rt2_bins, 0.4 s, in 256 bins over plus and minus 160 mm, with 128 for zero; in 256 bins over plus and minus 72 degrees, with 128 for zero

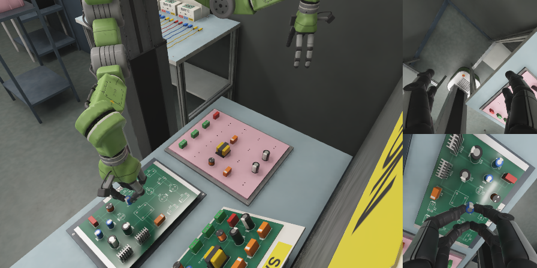R 410 -431 72, 0 1 -100, -83 -55 0, 9, tips 18 -12 145, 18 13 146, -18 4 145, -18 -5 145. L 472 294 191, 0 0 -100, 64 -77 0, 126, tips 18 74 147, 18 -74 147, -18 -74 147, -18 74 147. Base. Camera 829 -576 682, -49 50 -71, 73 68 -3

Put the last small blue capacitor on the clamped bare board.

0 123 105 105 128 128 128 255 128 128 129 128 127 127 128 128 128 128 128 128 128 128 128 128 128 128 0 128 128 128 128 128 128 128 128 128 128 128 128 128 128 128
